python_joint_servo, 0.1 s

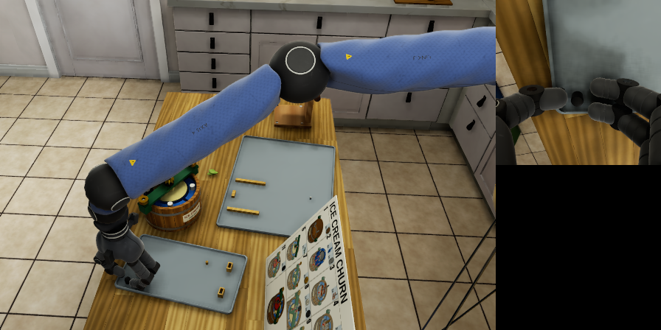R joints 88 -8 -126 38 -63 26 -29, 981 91 15, 0 1 -100, -99 13 0, 23, tips 0 -24 159, 15 22 160, -15 22 160. Torso joints 873. Base. Camera 581 627 947, 14 -73 -67, -98 -20 1
arm.servo_j([1.534, -0.143, -2.206, 0.671, -1.108, 0.453, -0.507])
arm.gripper.move(0.023)
arm.move_thumb(0.000, -0.024, 0.159)
arm.move_index(0.015, 0.022, 0.160)
arm.move_middle(-0.015, 0.022, 0.160)
torso.move(0.873)
base.move(0.000, 0.000, 0.000)

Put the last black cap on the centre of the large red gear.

arm.servo_j([1.534, -0.142, -2.206, 0.672, -1.107, 0.451, -0.506])
arm.gripper.move(0.022)
arm.move_thumb(0.000, -0.021, 0.159)
arm.move_index(0.015, 0.019, 0.160)
arm.move_middle(-0.015, 0.020, 0.160)
